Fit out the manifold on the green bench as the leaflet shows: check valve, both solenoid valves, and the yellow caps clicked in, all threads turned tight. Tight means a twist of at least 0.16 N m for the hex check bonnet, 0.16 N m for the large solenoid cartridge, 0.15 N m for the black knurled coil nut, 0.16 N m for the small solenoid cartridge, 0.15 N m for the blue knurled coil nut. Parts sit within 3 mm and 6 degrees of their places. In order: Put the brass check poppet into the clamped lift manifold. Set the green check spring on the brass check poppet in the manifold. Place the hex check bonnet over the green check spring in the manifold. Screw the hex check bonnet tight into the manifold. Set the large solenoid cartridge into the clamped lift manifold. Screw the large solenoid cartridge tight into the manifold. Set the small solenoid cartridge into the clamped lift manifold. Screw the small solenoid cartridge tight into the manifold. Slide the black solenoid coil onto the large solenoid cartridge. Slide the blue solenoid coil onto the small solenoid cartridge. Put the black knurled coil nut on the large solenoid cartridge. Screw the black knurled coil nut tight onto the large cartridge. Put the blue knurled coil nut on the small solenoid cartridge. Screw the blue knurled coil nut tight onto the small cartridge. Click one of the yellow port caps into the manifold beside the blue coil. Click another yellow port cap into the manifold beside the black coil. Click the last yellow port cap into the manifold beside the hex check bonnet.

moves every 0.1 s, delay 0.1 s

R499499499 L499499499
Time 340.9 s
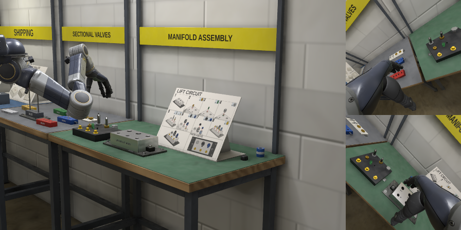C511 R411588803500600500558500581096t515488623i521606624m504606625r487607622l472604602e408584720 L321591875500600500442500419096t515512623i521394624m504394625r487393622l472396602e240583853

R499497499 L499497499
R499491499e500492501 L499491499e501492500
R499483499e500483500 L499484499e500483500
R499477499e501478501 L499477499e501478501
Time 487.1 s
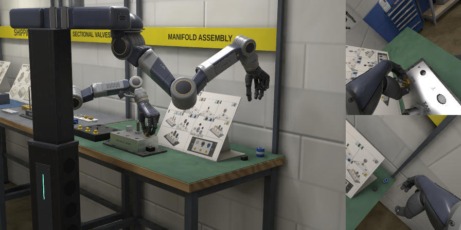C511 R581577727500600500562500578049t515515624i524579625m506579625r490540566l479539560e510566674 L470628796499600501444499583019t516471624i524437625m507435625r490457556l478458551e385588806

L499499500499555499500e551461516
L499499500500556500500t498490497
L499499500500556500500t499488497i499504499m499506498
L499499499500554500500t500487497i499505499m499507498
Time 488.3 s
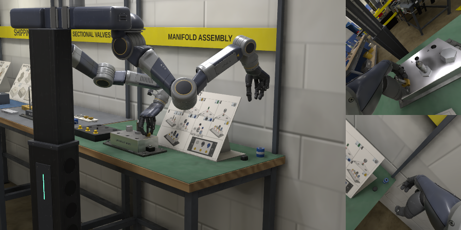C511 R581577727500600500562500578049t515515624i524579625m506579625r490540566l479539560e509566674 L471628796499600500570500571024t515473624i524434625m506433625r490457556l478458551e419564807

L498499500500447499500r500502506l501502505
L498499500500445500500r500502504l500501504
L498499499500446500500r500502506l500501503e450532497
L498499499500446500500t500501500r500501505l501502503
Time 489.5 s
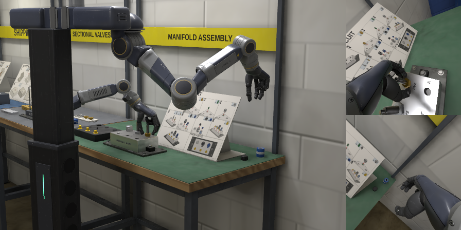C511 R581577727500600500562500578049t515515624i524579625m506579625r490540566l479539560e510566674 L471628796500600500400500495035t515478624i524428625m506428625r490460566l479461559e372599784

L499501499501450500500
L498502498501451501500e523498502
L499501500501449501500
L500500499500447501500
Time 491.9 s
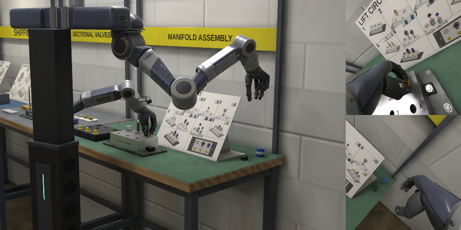C511 R581577727500600500562500578049t515515624i524579625m506579625r490540566l479539560e510566674 L471628796499600500428499431020t517471624i524437625m506436625r491459558l479459552e376600778

L498499501500552499500t497490497i499504499m500505498
L498500501499552500500t498487496i499505499m500507497r499499499e501493530
L498500501499553500500r500499499
L498499501499554500500t498486496i499505499r500498499
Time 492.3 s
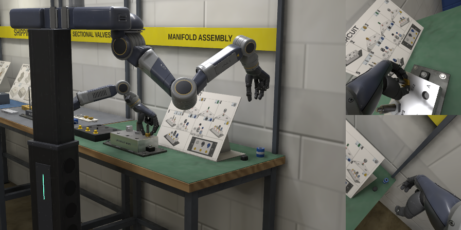C511 R581577727500600500562500578049t515515624i524579625m506579625r490540566l479539560e510566674 L471628795499600500400499501019t516471624i524437624m506436625r490458557l478458551e372599785

L499499501499555500500
L499500501499555500500
L499499501499555500500
L499499501499555500500
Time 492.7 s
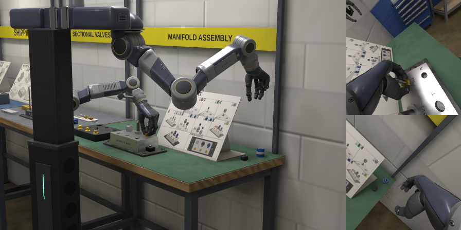C511 R581577727500600500562500578049t515515624i524579625m506579625r490540566l479539560e510566674 L471629796499600501433499574019t516470624i524437625m507436625r490457556l478458551e381589805

L499499501499555500500t497488497m499507498e550461522
L499499501499555500500
L500499501500555500500
L500499500500555501500
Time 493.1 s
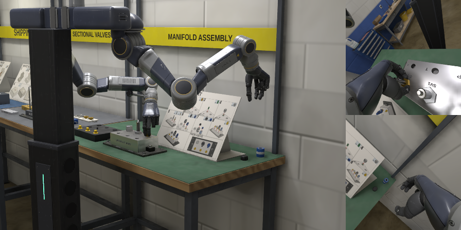C511 R581577727500600500562500578049t515515624i524579625m506579625r490540566l479539560e510566674 L470629796500600500509500600019t516470624i524437625m506435625r490457556l478458551e401574814

L500499500500551501500t497490497i499504499
L500499499500542500500t497491497m501507498
L499499499500530500500t498494498i500503499m500504499
Lt499499500i500501500m500501500
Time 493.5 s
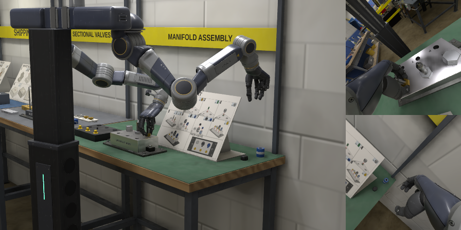C511 R581577727500600500562500578049t515515624i524579625m506579625r490540566l479539560e509566674 L471629796500600500574500567019t516470624i524436625m506435625r490457556l478458551e419563808

L499499499500498501500t500501500i500499500m499499500
L499499499500484500500t500502500i500497500m500497500e495500507
L499499499500472500500t500503500i500496500m500496500
L498499499500460500500t500505500i500494500m500495500r500501501l500500501
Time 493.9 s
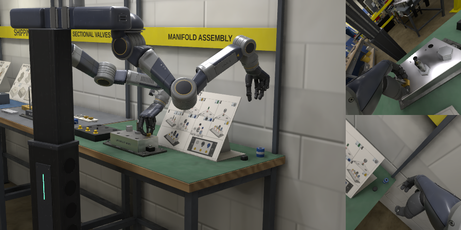C511 R581577727500600500562500578049t515515624i524579625m506579625r490540566l479539560e509566674 L471629796500600500575500566023t516472624i524435625m506433625r490457556l478458551e420562808

L498500499500450500500t500505500i499494500m500495500r500502503l500502503
L498499499500446500500t500504500m500497500r500502507l501503504
L498499499500446500500i500498500r500500505l500501504
L498499500500446500500r500501503l500500502e449532497
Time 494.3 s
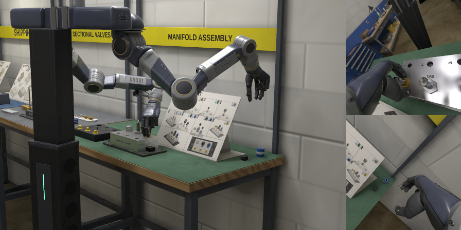C511 R581577727500600500562500578049t515515624i524579625m506579625r490540566l479539560e509566674 L471629796499600500515500599034t515477624i523428625m506428625r490459559l478460554e404573814

L498499499500446500500m501500500r500500502l500500502
L498499499500446500500r500500502
L499499499500446500500r500500502l500500502
L499500498501447500500r500500502
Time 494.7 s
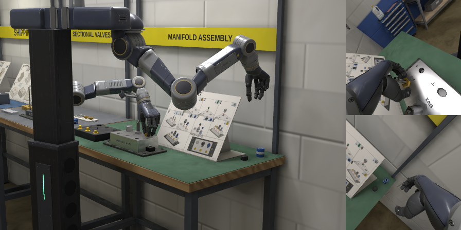C511 R581577727500600500562500578049t515515624i524579625m506579625r490540566l479539560e510566674 L471629796499600500438500578035t515478624i524428625m506428625r490459563l478460557e382587808

L499500498501447500500l501500502
L499500499501446500500r500501501
L499500499501446500500r500501501
L500500499501448500500l500501501e501508467
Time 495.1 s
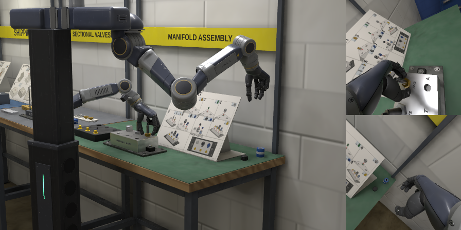C511 R581577727500600500562500578049t515515624i524579625m506579625r490540566l479539560e510566674 L471628796499600500400499508035t515478624i524428625m507428625r490459565l479460559e372598789

L499500500501449500500e510504476
L498501499501450501500
L498502499501450501500
L499501500501449501500
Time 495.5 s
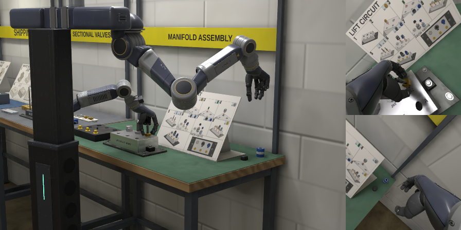C511 R581577727500600500562500578049t515515624i524579625m506579625r490540566l479539560e510566674 L471628796500600499423499436035t515478624i524428625m507428625r490460566l478461560e375600779

L499500500501447501500
L500499500501446501500
L500499499500447501500t500497500i500502500m500504500
L499499498500454501500t500496500i500504500m500505500
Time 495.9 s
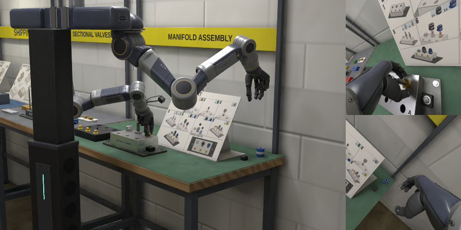C511 R581577727500600500562500578049t515515624i524579625m506579625r490540566l479539560e510566674 L471629797501600500491500400035t515478624i524428625m507428625r490460566l478461560e393595784

L498498497500464501500m500505500
L497498498500479501500t499496500i500504500m500505500
L498499499i500504500m500504500
Lt500497500i500504500
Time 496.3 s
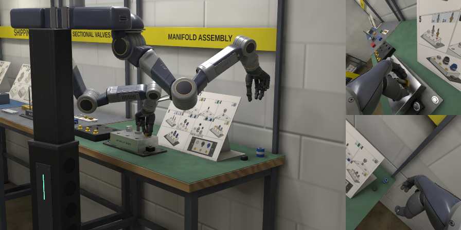C511 R581577727500600500562500578049t515515624i524579625m506579625r490540566l479539560e510566674 L471628796500600500544500410026t515474624i524432625m507433626r490460566l478461560e406589781

Lt500498500i500499500
L499500499500502500500t501492498i499501499m499505498r500500499l501499498
L499500500500511500500t501487497i499504499m499507497r500500497
L498500500500522500500t501486496i499506499m499509497l501500497
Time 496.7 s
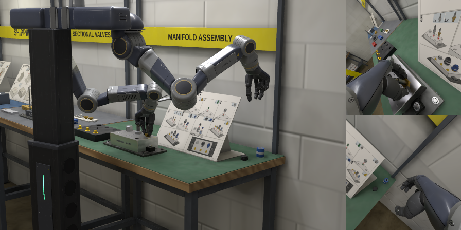C511 R581577727500600500562500578049t515515624i524579625m506579625r490540566l479539560e510566674 L471628796500600500544500410024t515473624i524434625m507434626r490460566l479461560e406589781

L498499500500536500500t501486496i500506499m500509497r500500497l501500497
L498500500500548500500t499490498i500503500m500506498r500500497
L498500500500554500500t499490497i500503499r500500497l500500498
L498500500500555500500t498488497i499504499m500507498r500500497l500500498
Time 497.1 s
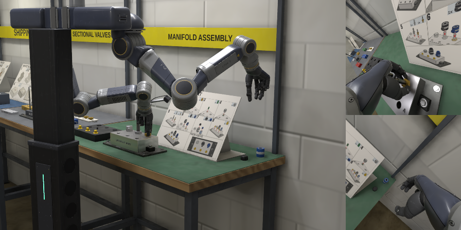C511 R581577727500600500562500578049t515515624i524579625m506579625r490540566l479539560e510566674 L471629796499600500494500400021t517471624i524436625m506436625r490460562l479461556e394595783

L498500499500553499500t498487496m500507497l500500498
L498500499500550499500t497486496r500499497l500499498
L498500500500549499500t497487496i499505498l500499498e477503494
L499499500500548499500m500508497l500499498e486499509
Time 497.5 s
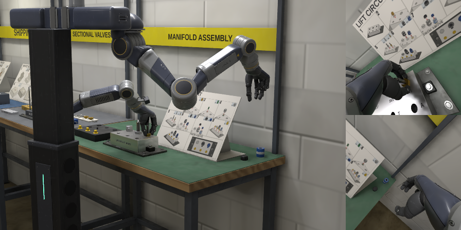C511 R581577727500600500562500578049t515515624i524579625m506579625r490540566l479539560e510566674 L471629796499600500424499435020t517471624i523435625m506436625r490460559l479460553e375600779

L498499501500549500500r499499499e493495524
L498500501500551500500
L498500501499552500500
L498499501499553500500t498486496r500499499l500499499
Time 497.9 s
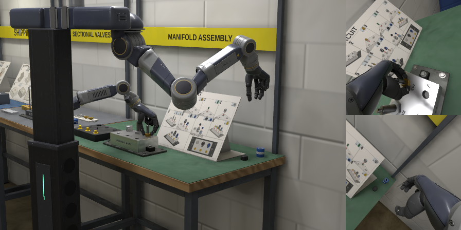C511 R581577727500600500562500578049t515515624i524579625m506579625r490540566l479539560e510566674 L471629795499600501400499504020t516471624i523436624m506436625r490459557l478459552e372598786

L498499501499555500500e524473553
L498500502499555500500
L499500502499555501500
L499499501499555501500e549463530
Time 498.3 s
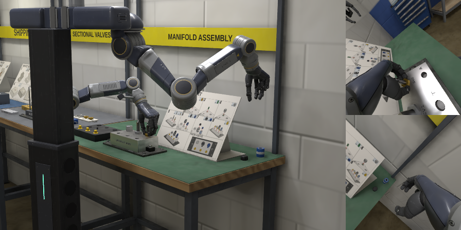C511 R581577727500600500562500578049t515515624i524579625m506579625r490540566l479539560e510566674 L471629796500600501434499575020t516471624i523435624m506436625r490458556l478458551e381588807

L499499501499555500500t497487496i500506499r500499499
L499499501499555500500
L499499501500555501500
L500499500500555501500
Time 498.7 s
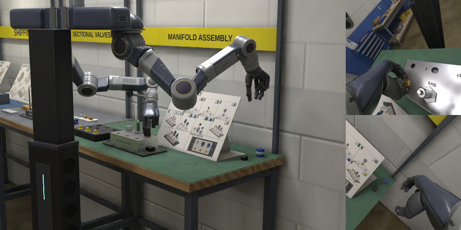C511 R581577727500600500562500578049t515515624i524579625m506579625r490540566l479539560e510566674 L470629796501600500511500599020t516470624i524436625m506435625r490457556l478458551e402573815

L500499500500551501500
L499499500500541501500
L499499500500528501500t498492498i499503499m500505498
Lt500499500i500501500m500501500
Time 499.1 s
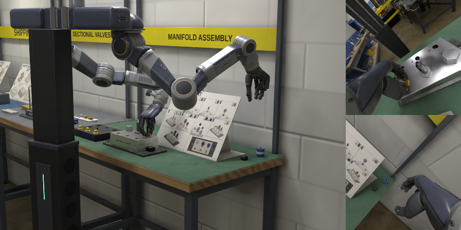C511 R581577727500600500562500578049t515515624i524579625m506579625r490540566l479539560e510566674 L471629796500600500575500566019t516470624i524436625m506435625r490457555l478458551e420563808

L499499499501496500500t500501500i500499500m500499500e501496501
L499499499501483500500t500503500i500498500m500498500
L499499499500471500500t500503500i500496500m500497500
L498499499500457500500t500505500i500494500m500495500r500501502l500501501
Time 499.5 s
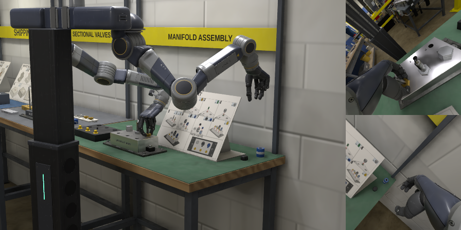C511 R581577727500600500562500578049t515515624i524579625m506579625r490540566l479539560e509566674 L471629796500600500575500567023t516472624i524434625m506433626r490457555l478458551e420562808

L498499500500448500500t499505500m500495499
L498499500500445500500r500501505l501502505e451529514
L498498499500445500500i499499500m500499500r500501504l501501504
L498498498500446499500r500501507l501502504
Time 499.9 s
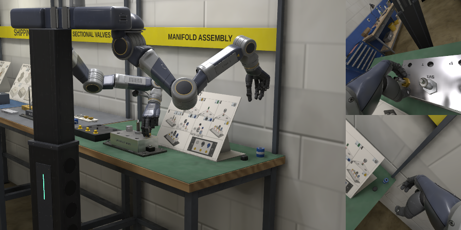C511 R581577727500600500562500578049t515515624i524579625m506579625r490540566l479539560e510566674 L471629796499600501512499599034t515477624i524429625m506428625r490458558l478460552e403573815

L498499499500446499500l500501505
L499499499500445500500r500501504
L499499498500445500500r500500502
L499500498500445500500
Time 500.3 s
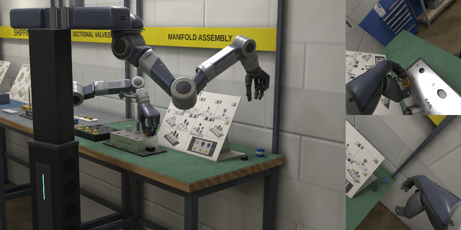C511 R581577727500600500562500578049t515515624i524579625m506579625r490540566l479539560e510566674 L471629796499600501435499576035t515478624i523428625m506428625r490460565l478461559e381587808

L499500499500446500500
L499500499500447500500
L499500499501448500500
L499500499501449500500e503508468
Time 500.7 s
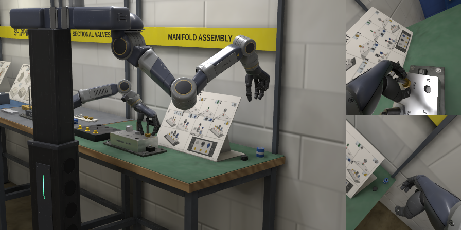C511 R581577727500600500562500578049t515515624i524579625m506579625r490540566l479539560e510566674 L471629796500600499400500504035t515478624i523428625m506428625r490460566l478461560e371598789

L499501499501450500500e512504478
L498502499501451501500
L498501499501450501500
L499500500501448501500
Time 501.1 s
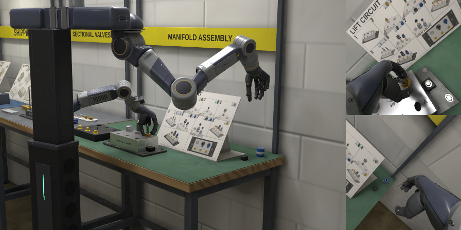C511 R581577727500600500562500578049t515515624i524579625m506579625r490540566l479539560e510566674 L471629796500600499425500434035t515478624i523428625m506428625r490460566l478461560e375600780

L500500500501447501500t500499501i500501501m500503500
L500499499501453501500t500496501i500503501m500505500
L499499498500463501500t500496500i500504500m500505500
L498499498500478501500t500494500i500506500m500505500
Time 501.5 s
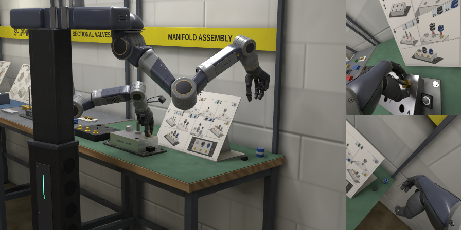C511 R581577727500600500562500578049t515515624i524579625m506579625r490540566l479539560e510566674 L471629796501600500491500400032t515477625i523429626m506430625r490460566l478461560e392595784

L498499499500491501500t500497499i500502499m500501499
Lt500493499i500504499m500503499r500500499l501500499
Lt501488497i500506498m500505498r500500497l501500497
L499499500500502500500t501482495i499508498m500508498
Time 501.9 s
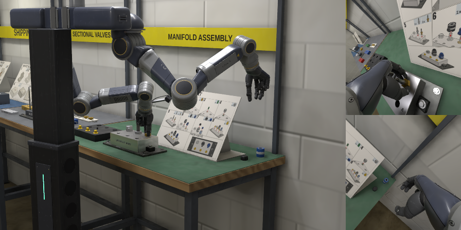C511 R581577727500600500562500578049t515515624i524579625m506579625r490540566l479539560e510566674 L471629796500600500512500401024t515473624i523434625m506434625r490460566l478461559e398593784

L499499500500510500500t502474491i498512497m500511496r500500497
L498499500500521500500t503471489i498513496m499513495r500500497l501499497
L498499500500535500500t503470488i498513496m499514494
L498500500500548500500i498513496r500500497
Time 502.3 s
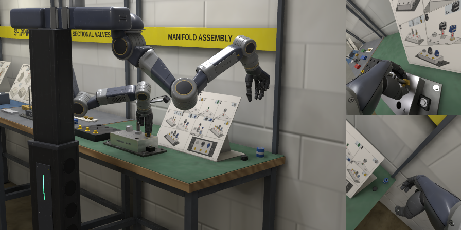C511 R581577727500600500562500578049t515515624i524579625m506579625r490540566l479539560e510566674 L471629796500600500496500400018t517470624i523437625m506436625r490460562l479461556e394594784

L498500500500552500500t500471488r500500497l500500498
L498499500500551500500t499472489m501512495l500500498
L498499500500550499500
L499499501500549499500t497475490i499512496m500511495r499499498l500499499e480501500
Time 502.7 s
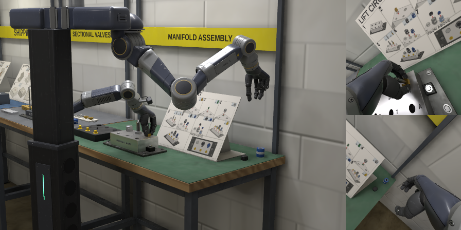C511 R580577727500600500562500578049t515515624i524579625m506579625r490540566l479539560e510566674 L471629796499600500430499429017t519469624i523437625m505437624r491460559l479460553e377599780

L499499500500549499500t497477491i499511496l500499499e489497518
L498500501500551499500t497478492i499510497m500510496
L499500501499553499500t496479492i498508497r500499499l500499499
L499500501499554500500m501510496
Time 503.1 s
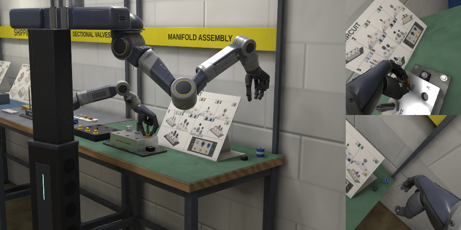C511 R581577727500600500562500578049t515515624i524579625m506579625r490540566l479539560e510566674 L471629796499600501400499495017t518469624i524438625m505437625r490459557l479459552e371599785

L498500501500555500500m500509496r500498499
L499500501499556500500t497478492i499509497m500510496
L499499501499556500500t497476491i498511497m500512495
L499499501499555500500t498474490m500513495
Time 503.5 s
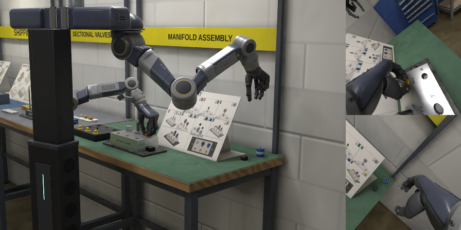C511 R581577727500600500562500578049t515515624i524579625m506579625r490540566l479539560e510566674 L470629796499600501428499570018t517469624i524437624m506436624r490457556l478459551e380590805

L499499501499555500500
L499499500499555500500t498475490
L500500500500556500500t498476491m499513495e556462500
L500500500500556500500t498477491
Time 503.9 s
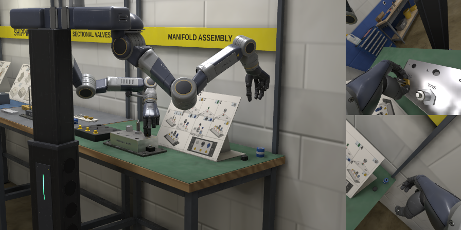C511 R581577727500600500562500578049t515515624i524579625m506579625r490540566l479539560e510566674 L470629796500600500503500600017t516469624i524437625m506436625r490457556l478459551e400575814

L499499500500553500500
L499499500500544500500t494478491m500511495
L498499500500534501500t491479492i499511496m501510496
L498499500500523500500t489479492
